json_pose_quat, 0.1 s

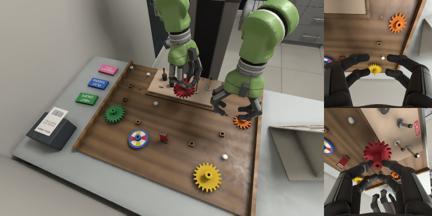R 467 35 167, 15 22 -96, -86 52 -1, 16, tips 18 -17 146, 18 15 146, -18 6 143, -18 -6 143. L 537 191 151, 24 0 -97, 0 100 0, 34, tips 19 25 131, 18 -25 131, -18 -25 130, -18 25 131. Base. Camera 838 122 596, -48 -26 -84, -35 93 -9
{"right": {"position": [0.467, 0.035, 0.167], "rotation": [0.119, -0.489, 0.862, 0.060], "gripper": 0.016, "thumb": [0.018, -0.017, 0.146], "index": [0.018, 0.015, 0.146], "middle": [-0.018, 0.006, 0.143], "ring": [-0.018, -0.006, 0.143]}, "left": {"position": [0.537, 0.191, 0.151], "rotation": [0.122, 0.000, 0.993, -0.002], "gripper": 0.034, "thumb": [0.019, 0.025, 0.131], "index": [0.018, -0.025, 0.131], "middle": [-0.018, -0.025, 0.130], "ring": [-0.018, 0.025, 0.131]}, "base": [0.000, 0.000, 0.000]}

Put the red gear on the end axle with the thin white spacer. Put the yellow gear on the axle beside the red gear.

{"right": {"position": [0.416, 0.080, 0.172], "rotation": [0.111, -0.544, 0.829, 0.071], "gripper": 0.001, "thumb": [0.018, -0.009, 0.143], "index": [0.018, 0.004, 0.141], "middle": [-0.018, 0.003, 0.142], "ring": [-0.018, -0.003, 0.142]}, "left": {"position": [0.554, 0.209, 0.143], "rotation": [0.130, -0.002, 0.992, 0.001], "thumb": [0.019, 0.026, 0.131], "middle": [-0.018, -0.025, 0.131], "ring": [-0.018, 0.024, 0.130]}}
